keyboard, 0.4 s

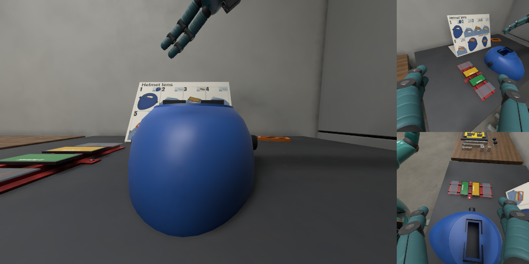R -53 -159 239, -75 66 -7, -12 -3 99, 126, tips 0 -75 146, 12 74 147, -12 74 147. L -451 -177 158, 50 45 74, 84 -2 -55, 126, tips 0 75 145, 12 -74 147, -12 -74 147. Base. Head -10 5. Camera 87, 0 9 100, 100 0 0

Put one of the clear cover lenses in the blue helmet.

R> d3 f21 w31 i3 e1 l2
